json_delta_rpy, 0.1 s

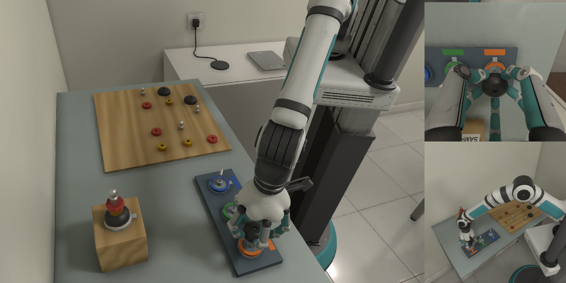R 285 582 88, 0 0 -100, 51 86 0, 46, tips 0 -31 146, 29 -9 146, 18 24 147, -19 26 146, -30 -10 146. Base. Camera 410 991 668, -2 -77 -64, -100 -5 8

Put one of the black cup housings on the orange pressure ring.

{"arm": {"grip": 0.20}}
